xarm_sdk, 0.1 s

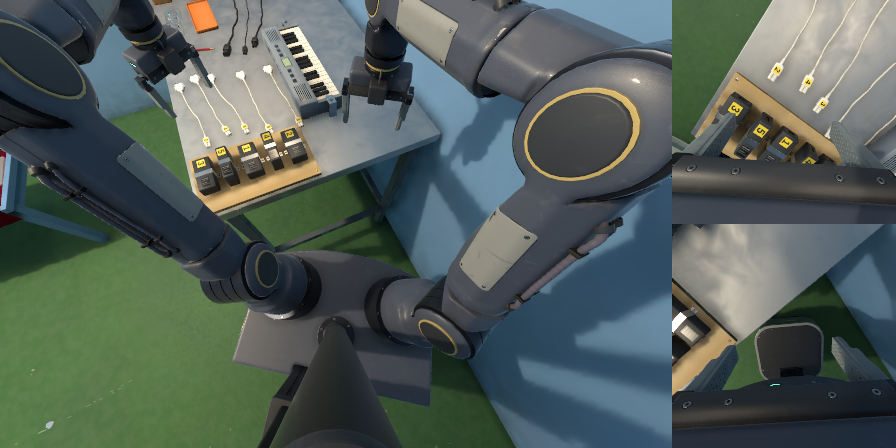R 445 7 176, 0 0 -100, 0 -100 0, 110. L 440 456 172, 0 0 -100, 93 -38 0, 110. Camera 27 12 571, 35 7 -93, 19 -98 0
right.set_servo_cartesian([445.3, 6.6, 176.4, 179.9, 0.1, 0.0])
right.set_gripper_position(850)
left.set_servo_cartesian([439.6, 456.2, 172.4, 180.0, 0.1, 67.7])
left.set_gripper_position(850)

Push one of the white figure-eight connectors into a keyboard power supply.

right.set_servo_cartesian([445.4, 6.6, 176.4, 179.9, 0.1, 0.0])
left.set_servo_cartesian([457.9, 452.3, 170.2, 180.0, 0.1, 89.7])
